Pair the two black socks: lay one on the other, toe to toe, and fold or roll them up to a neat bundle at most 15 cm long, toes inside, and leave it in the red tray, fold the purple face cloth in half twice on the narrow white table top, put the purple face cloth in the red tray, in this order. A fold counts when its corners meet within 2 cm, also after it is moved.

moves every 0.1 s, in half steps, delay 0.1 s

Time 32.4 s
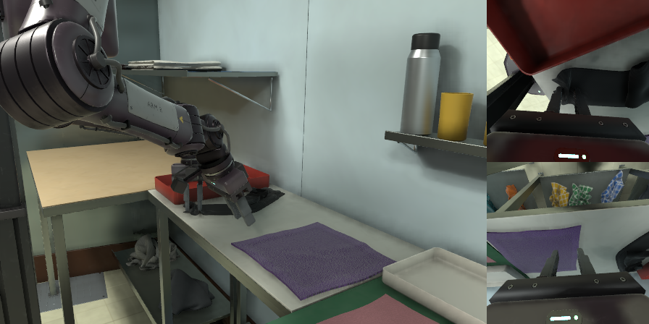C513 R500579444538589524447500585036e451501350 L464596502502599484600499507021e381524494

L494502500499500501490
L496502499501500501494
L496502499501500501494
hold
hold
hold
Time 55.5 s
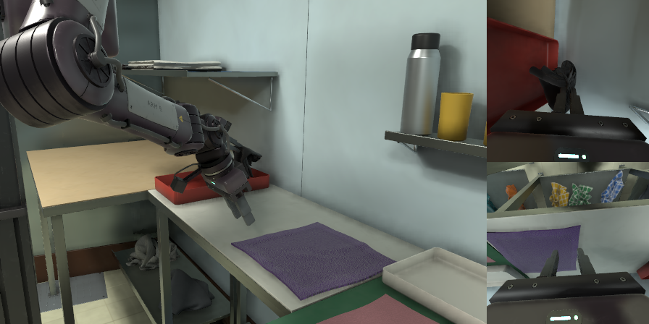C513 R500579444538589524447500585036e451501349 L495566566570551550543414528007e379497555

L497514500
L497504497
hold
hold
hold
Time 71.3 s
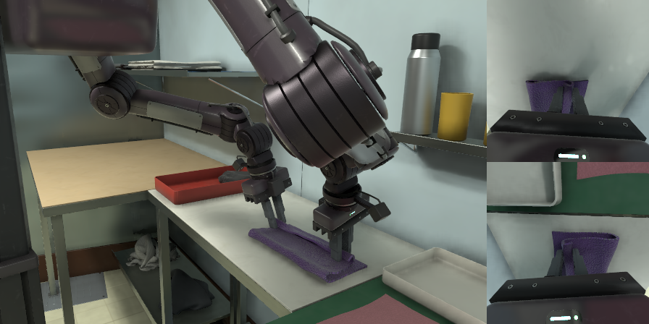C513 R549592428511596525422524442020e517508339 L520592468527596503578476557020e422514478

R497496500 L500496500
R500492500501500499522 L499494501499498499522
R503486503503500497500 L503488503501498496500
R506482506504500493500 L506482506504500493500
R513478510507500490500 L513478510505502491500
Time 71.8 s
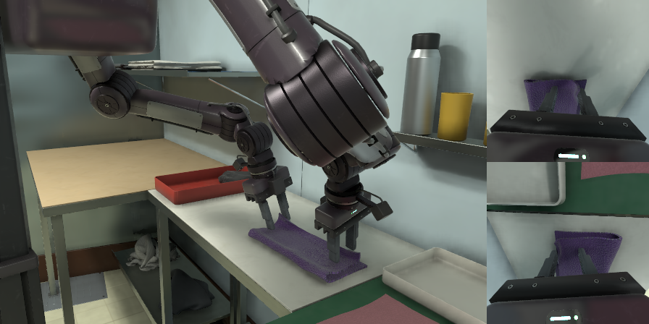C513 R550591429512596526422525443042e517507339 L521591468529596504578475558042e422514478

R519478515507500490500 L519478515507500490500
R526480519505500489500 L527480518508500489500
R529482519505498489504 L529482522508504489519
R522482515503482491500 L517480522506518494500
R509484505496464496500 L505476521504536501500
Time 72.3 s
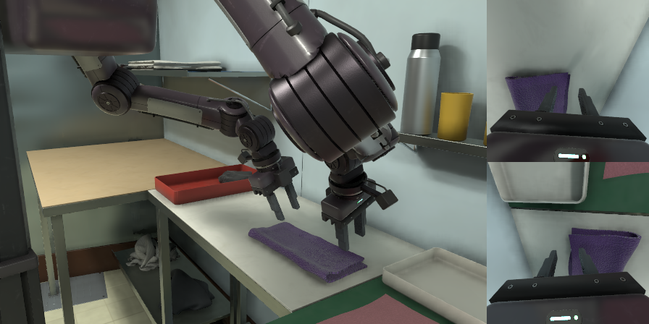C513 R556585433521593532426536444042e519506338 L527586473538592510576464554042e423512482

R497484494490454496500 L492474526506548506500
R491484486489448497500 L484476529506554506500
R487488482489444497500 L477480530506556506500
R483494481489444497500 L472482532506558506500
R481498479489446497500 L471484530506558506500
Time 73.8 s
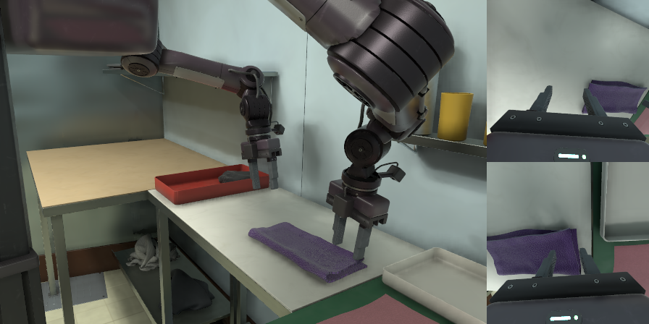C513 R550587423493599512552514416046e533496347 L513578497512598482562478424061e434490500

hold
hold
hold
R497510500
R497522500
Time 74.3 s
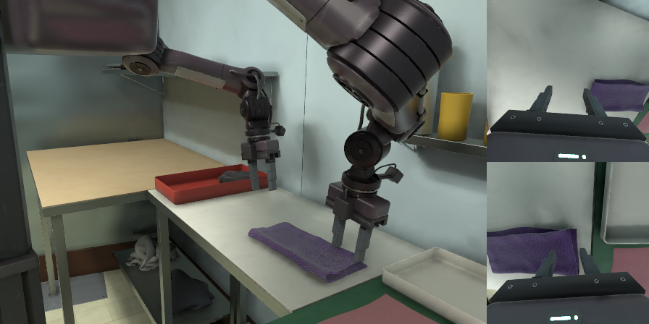C513 R550588423493599511555513417046e533496348 L513579498511598482560479422061e435490500

R497530500
R497530500499500499485
R496522499
R497512500501500499474
R494504506506500503500
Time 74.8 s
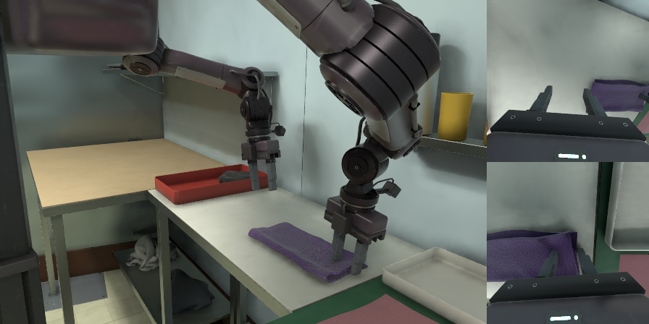C513 R550595423493599510555512417033e532498350 L513579498511598482560479422061e435490500

R490500510509500505490
R490502510510500507490
R492502509511500508492
R490500507516500510494
R490500507517500511495
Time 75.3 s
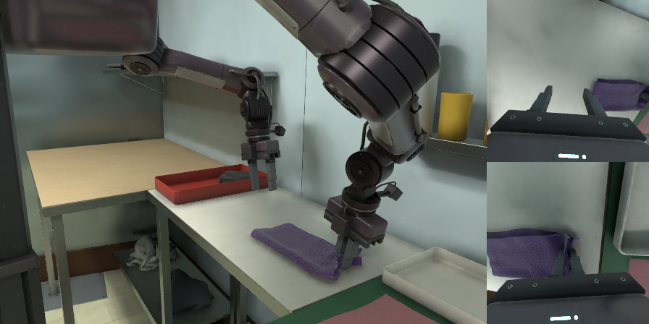C513 R548596426487597520554524419007e531499349 L513579498511598482560479422061e435490500

R490500507520500514500
R492498506522500515500
R494498503514500508500
R496500502506500503500
hold
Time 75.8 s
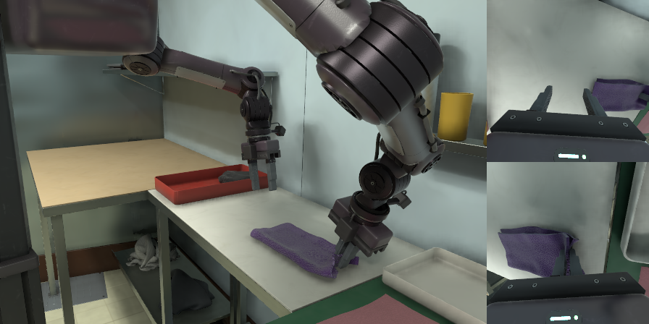C513 R548595427478591534551540424006e530499345 L513579498511598482560479422061e435490500

hold
R494486503
R492468509500500497500e498500496
R485448519497500494500
R477434530496500493500
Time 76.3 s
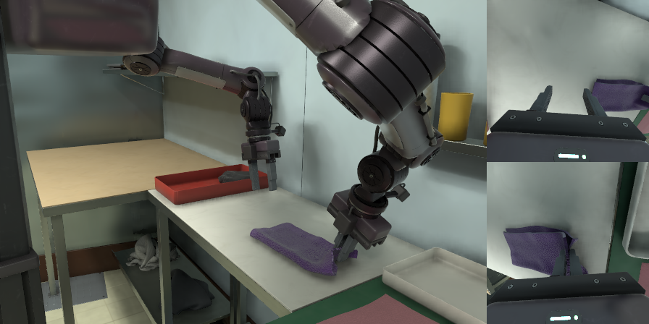C513 R547591428479592533551539424006e530498344 L513579498511598482560479422061e435490500

R470436543497500492500
R462448555497498492500
R456466563496498493500 L497500500
R456482569496498490500
R453502569496500490500
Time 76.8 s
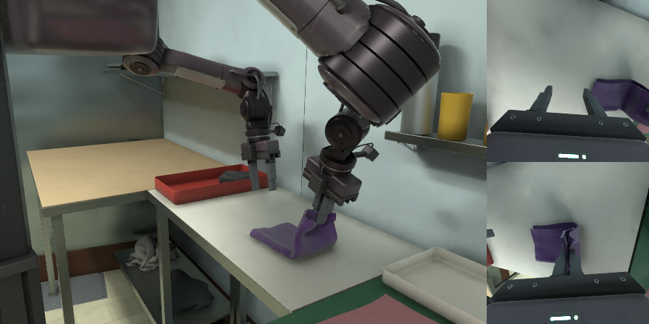C513 R537578443486594530554532423006e531498349 L513579498511598482560479422061e435490500

R453520566497500492500
R460534556497498492500
R468538545496498493500
R479530530497500494500
R488522516
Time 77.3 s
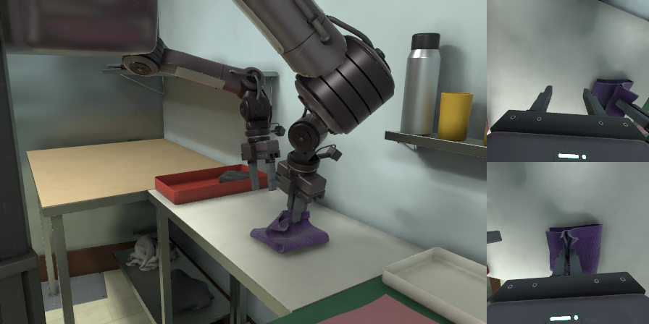C513 R527585459493596526557525422006e528504365 L513579498511598482560479422061e435490500

R493510504500500497500
hold
hold
hold
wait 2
R499500499
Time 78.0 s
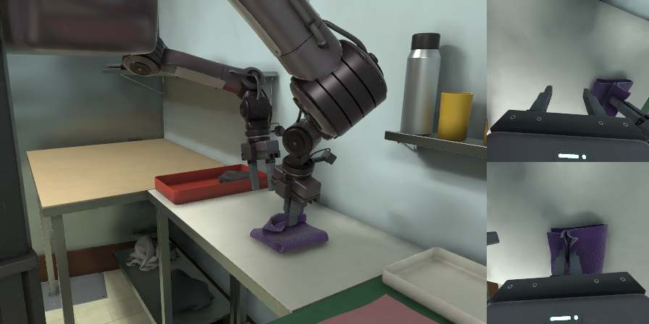C513 R526587460494596526557524422006e527505368 L513579498511598482560479422061e435490500

hold
hold
R499498499
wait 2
R494504506500502500500
R488510513500506500514
R486514512500506500500
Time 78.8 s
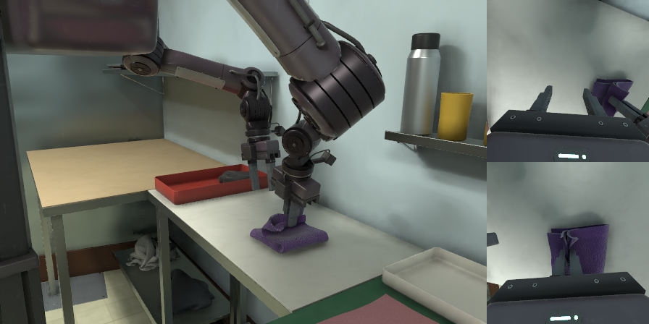C513 R526588461494596526556524421006e526505368 L513579498511598482560479422061e435490500

R490514507500504500500
R494508503
hold
R499498499
R499494501501502499535
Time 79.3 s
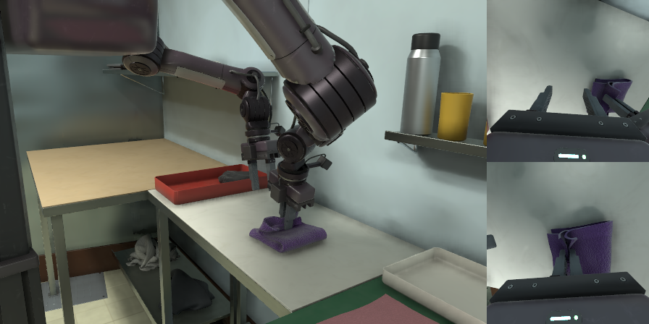C513 R524591463495596526554525420014e525507370 L513579498511598482560479422061e435490500

R496488504504502501500
R493482507504500504500
R486478514509498505500
R482476522511500508500
R479480524511500508500
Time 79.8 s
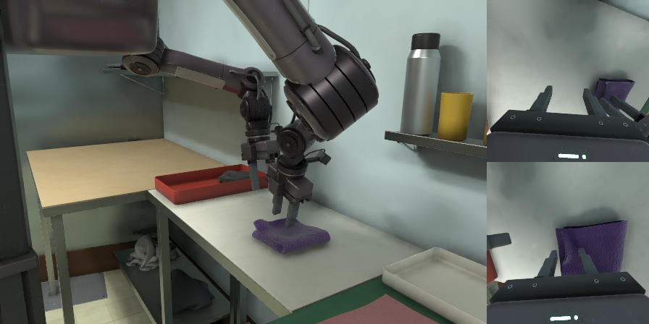C513 R522587466492595531553531421041e525507369 L513579498511598482560479422061e435490500

R479480524510500507500
R487476490501500501500
R499470452493502499500
R508472422489502497500
R512478404487502496500
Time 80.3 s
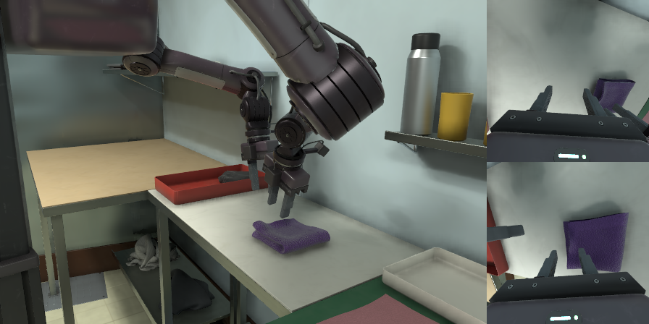C513 R520580462489594532551533421041e525506366 L513579498511598482560479422061e435490500

R515482401486502495500e510486443
R515486401484502496500e507484446
R515490401484502496500
R515492401484502496500
R513494399484502496500
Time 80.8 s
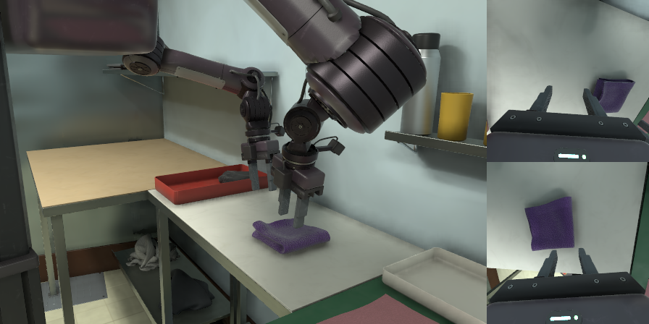C513 R524576435494598519551520416041e528501348 L513579498511598482560479422061e435490500

R512496401484502496500
R512498401487502496500
R513500402487502496500
R514502408486502495500
R510504418487502496500
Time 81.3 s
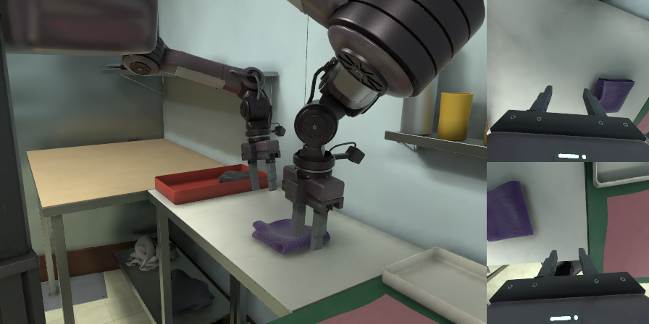C513 R528576407498600506549506413041e530491331 L513579498511598482560479422061e435490500

R507504440490502499500
R503502465
R500500483497500500500
hold
hold
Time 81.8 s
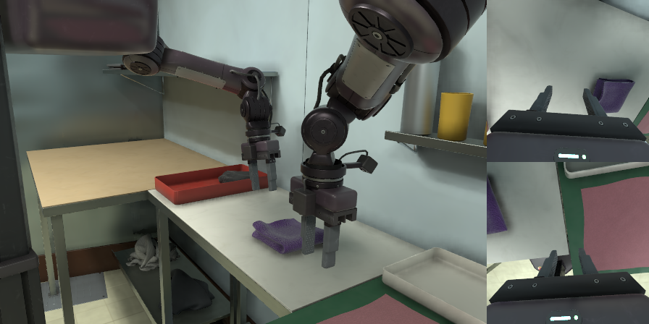C513 R530576395499600500549501413041e530484324 L513579498511598482560479422061e435490500

hold
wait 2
R496500502
hold
R497498500
hold
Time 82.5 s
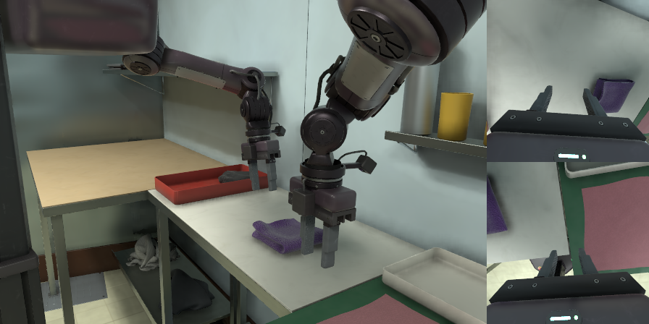C513 R530577396499600500549500413041e530485324 L513579498511598482560479422061e435490500

hold
L500498486501502499500
L505498469
L513500446503500497500
L520500427504502496500
L521502423506502497500
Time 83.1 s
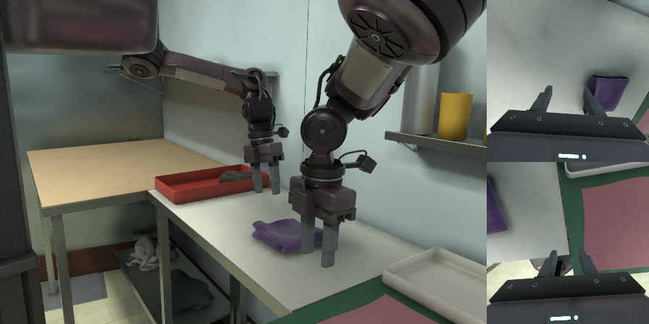C513 R530577396499600500549500413041e530485324 L515580489512598484558480421061e435491499

L521506423504502498500
L518510426503502497500
L517514436504500496500
L509516459
L504514479
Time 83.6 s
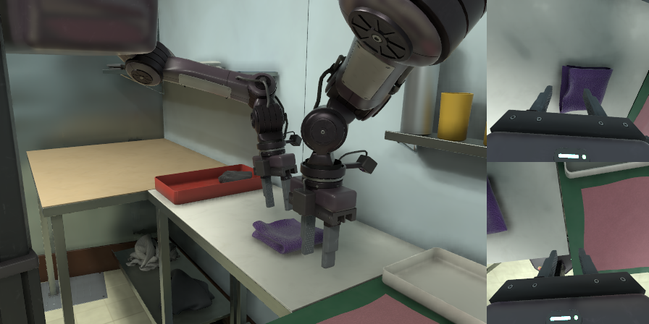C513 R530577395499600500548500413041e530485324 L521583469514598488557482420061e439495492

L498508493
hold
L497498500
hold
L497500500
L497508500
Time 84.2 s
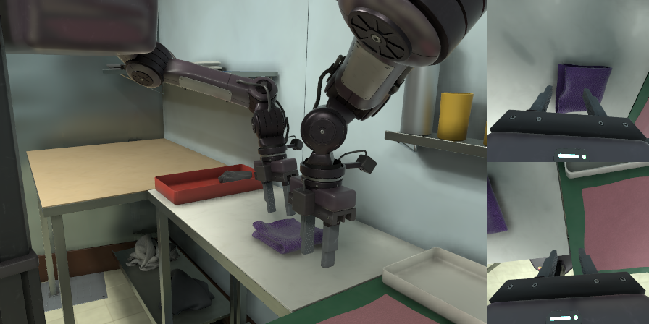C513 R530577396499600500549500413041e530485325 L522584468515598488557482420061e440496490

L497518500
L499526499
L499530499
L496530499
L496528499501500499483
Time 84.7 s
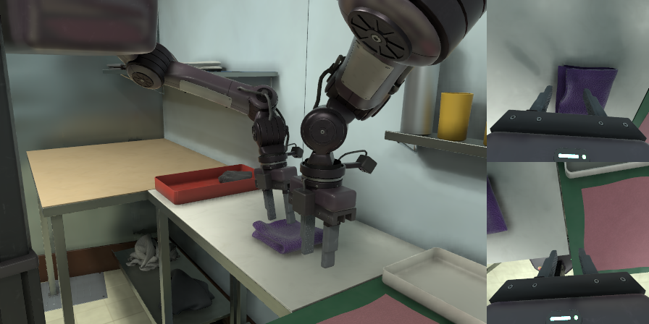C513 R530577395499600500549500413041e530485324 L522590468514598488557482420061e442497487

L497520500
L499510499499500499469
L501504493493500496500
L508502486489500492460
L505502489487500490500
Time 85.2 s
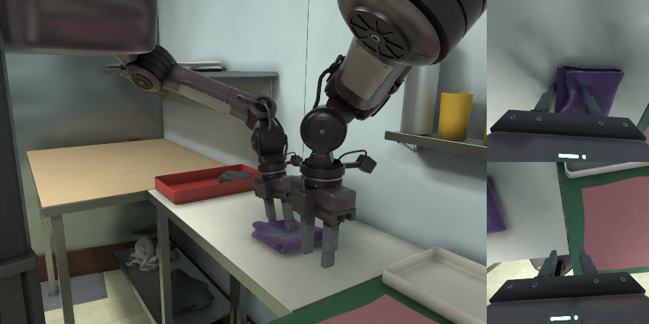C513 R530577395499600500549500413041e530485325 L523595467516598486557479420045e442499486

L504502490484500488490
L501502490478500485490
L504500490476500482490
L503500491470500479490
L503500491468498478490
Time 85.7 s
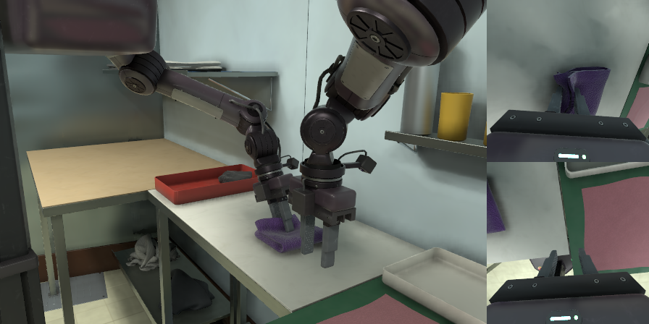C513 R530577396499600500549500413041e530485325 L525595464528591469552458426022e437501488

L500500494481498485493
L498502496493500493493
L498502496499500499493
L497502497500500500500
hold
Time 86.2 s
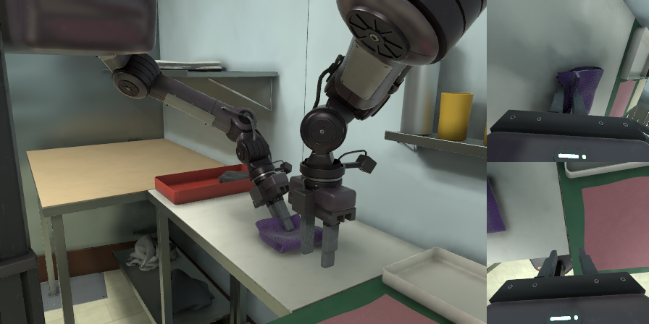C513 R530577396499600500549500413041e530485325 L526594463538582456547442434014e433503488

hold
hold
L497502497500500500494
L496502499500500500494
L496502499500500500495
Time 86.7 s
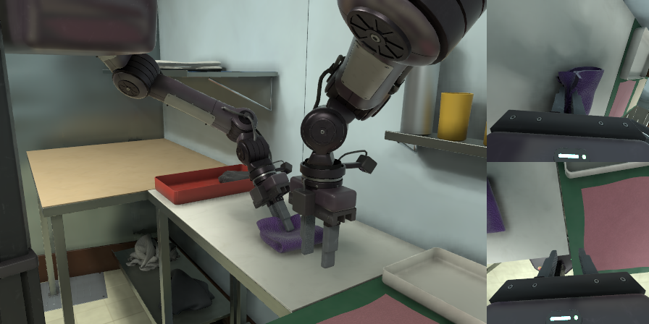C513 R530577395499600500548500413041e530485324 L526594463538581456547442434011e433503488

hold
hold
L496492499
L496480499
L496466499
L497456500
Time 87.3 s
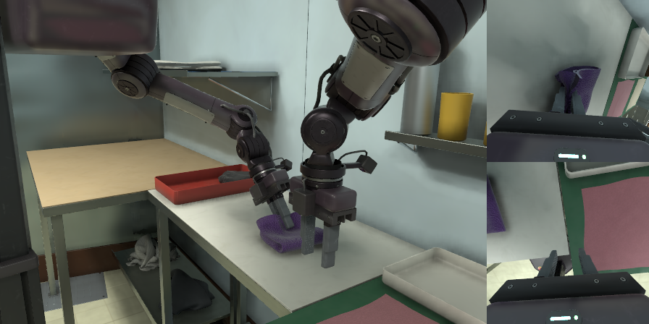C513 R530577396499600500548501413041e530485324 L526592463538581456547442434010e432503489

L497462500
L497476500
hold
hold
hold
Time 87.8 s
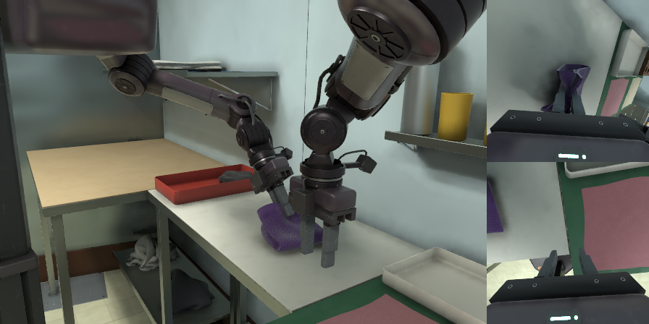C513 R530577395499600500549500413041e530485324 L526585463538581456548442434010e429502492

L497496500
hold
hold
hold
L496480502499492499500
L494460506497482497500
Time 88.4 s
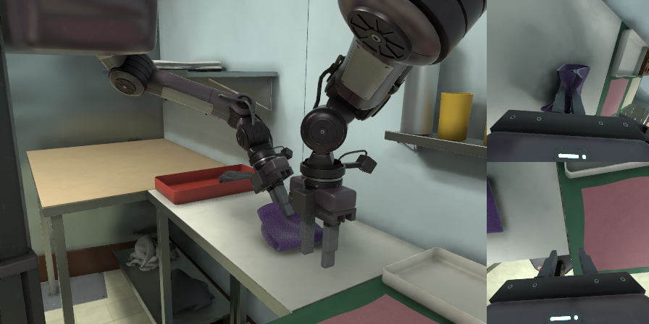C513 R530577395499600500549500413041e530485324 L526584463538581456548442434010e429502492

L483438520497470494500
L473422540496460493500e410512522
L462430560494454492500e401506519
L454448575494452492500e401498516
L448464583494452492500
